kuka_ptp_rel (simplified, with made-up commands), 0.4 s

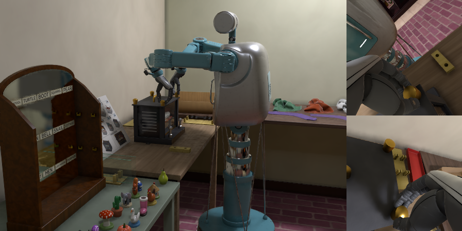R joints 109 32 -107 123 76 -93 135, 416 -138 249, -14 15 -98, 70 -68 -21, 18, tips 10 29 124, 26 57 124, 10 65 126. L joints 101 30 -100 96 118 -90 -111, 413 137 248, 20 1 -98, 97 10 20, 17, tips 20 -31 124, 23 -67 126, 6 -58 124. Torso joints 328. Base. Camera -250 2172 644, 28 -94 -22, -96 -28 0

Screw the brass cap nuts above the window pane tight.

R: PTP_REL {A1 -0.37, A2 -1.38, A3 0.50, A4 -1.40, A5 2.51, A6 -2.56, A7 7.30}
R: GRIP(0.0)
R: SET_thumb({thumb_x 1.1, thumb_y 0.3, thumb_z -0.2})
R: SET_middle({middle_x -0.3, middle_y -0.9, middle_z -1.0})
L: PTP_REL {A1 1.08, A2 -0.95, A3 -1.28, A4 0.24, A5 -0.50, A6 -1.63, A7 -6.87}
L: GRIP(2.1)
L: SET_thumb({thumb_x -0.7, thumb_y 0.3, thumb_z 0.8})
